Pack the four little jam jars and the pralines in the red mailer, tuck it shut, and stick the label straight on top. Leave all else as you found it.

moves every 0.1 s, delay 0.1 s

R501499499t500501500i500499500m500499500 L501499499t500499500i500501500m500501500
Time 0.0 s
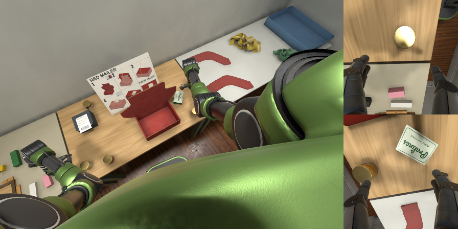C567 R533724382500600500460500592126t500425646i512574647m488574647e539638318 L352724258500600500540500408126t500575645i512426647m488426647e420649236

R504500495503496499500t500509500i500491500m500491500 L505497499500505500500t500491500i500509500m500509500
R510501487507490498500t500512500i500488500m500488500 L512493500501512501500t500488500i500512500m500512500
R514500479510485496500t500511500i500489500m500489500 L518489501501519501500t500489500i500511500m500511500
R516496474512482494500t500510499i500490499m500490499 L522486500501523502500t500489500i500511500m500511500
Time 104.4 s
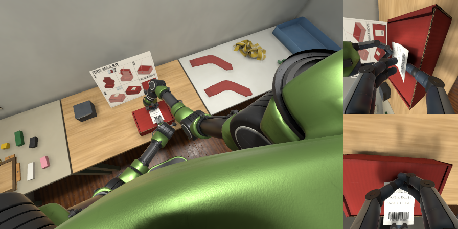C567 R467730358504600503584495554000t500498644i512502645m488503645e525646298 L478725333467559574523581446016t500518646i512485646m488485647e449653231

Lt500499499
hold
Lt500495500i500504500m500505500
Lt500496500
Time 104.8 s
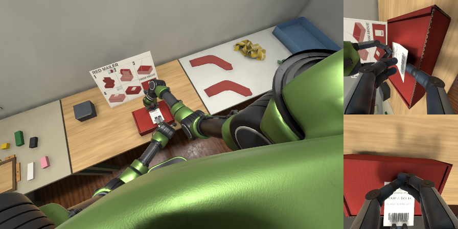C567 R467730358504600503584495554000t500498644i512502645m488503645e525646298 L479725333467559574523581446015t500517645i512485646m488485647e449653231

Li500504500m500505500
Lt500496500i500505500m500505500
Lt500496500m500505500
Lt500496500i500505500m500505500
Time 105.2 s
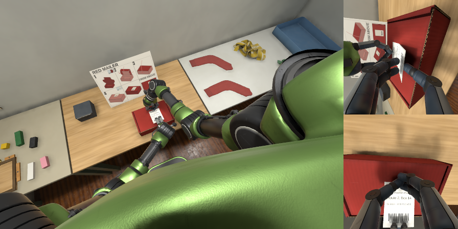C567 R467730358504600503584495554000t500498643i512502645m488503645e525646298 L479725333467559574523581446005t500512645i512490646m488491647e449653231

Lt500496500i500505500m500504500
Lt500496500m500503500
Lt500498499i500501499m500502499
Lt500494497i500504498m500505497
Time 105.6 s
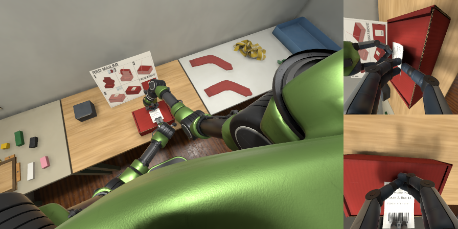C567 R467730358504600503584495554000t500498643i512502645m488503645e525646298 L479725333467559574523581446000t500509646i512494647m488494647e449653231

Lt500491495i500507496m500509495
hold
Lt500490496i500507497
hold
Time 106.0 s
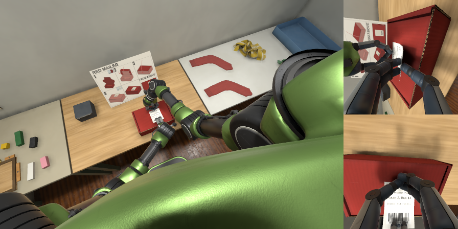C567 R467730358504600503584495554000t500498643i512502645m488503645e525646298 L478725333467559574523581446000t500508645i512494646m488495646e449653231

R501503499 Lt500491496
R502497498 Li500507497
R503491497500501500500
R503486497 L499498502501500500500
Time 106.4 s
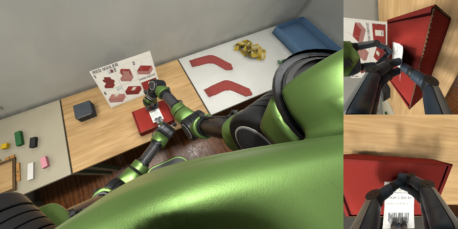C567 R467730358504600503584495554000t500498644i512503645m488503645e525646298 L479725333467559574523581446000t500507645i512494646m488495646e449653231

R502484498 L498496504502500501500
R501488497 L497495507503500501500
R500493498 L497495508503500501500
R500496499
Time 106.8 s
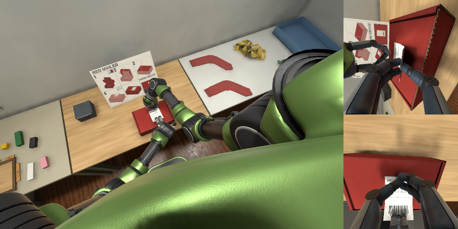C567 R468726357504600503584495554000t500498644i512503646m488503645e527647295 L478724334467557575523582447000t500507644i512494646m488495646e449653231

hold
Rt500507497i500494497m500495498
Rt500500501i500499500m500501500
Rt500499500i500501500
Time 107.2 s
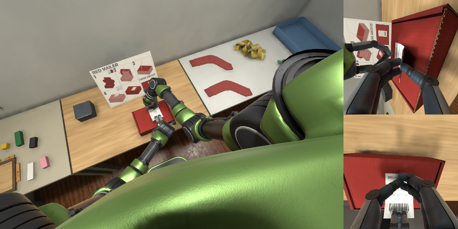C567 R468725357504600503584495554000t500498644i512503646m488504645e527647295 L478723335467556576523583448000t500507644i512494646m488495646e450653231

Rt500499500m500501500
hold
Ri500499500m500499500
R500501499t500501500 L499501501
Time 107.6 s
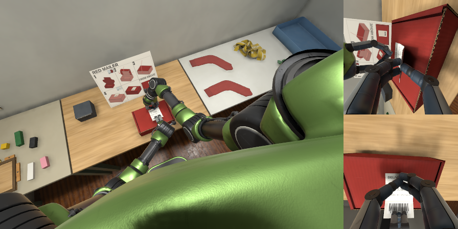C567 R468725357504600503584495554000t500496644i512504646m488505646e527647295 L478723335467556576523583448000t500507644i512494646m488495646e450653231

L498502503499500500500
R500505499 L497504505498500499500
R500510499i500499499 L497505505497500499500
R500514499 L498505503
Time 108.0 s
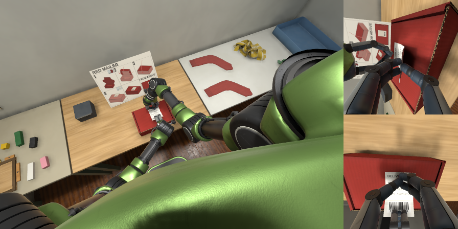C567 R468726357504600503584495554000t500497644i512504647m488505646e527647295 L477724337467557575523582447000t500507644i512494646m488495646e450653232

R500516499
R500513499
hold
Rt500503498i500497499m500497498
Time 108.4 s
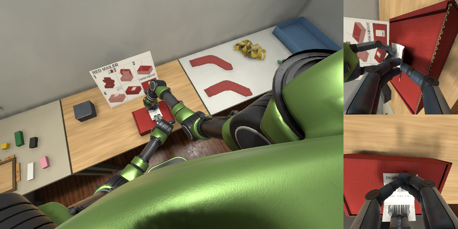C567 R467730357504600503584495554000t500497644i512504646m488505646e526646297 L477725337467559574523581446000t500507644i512494646m488495646e450652234

Rt500507496i500493497m500493497
Rt500510495i500491496m500491496
Ri500491497
L500499500
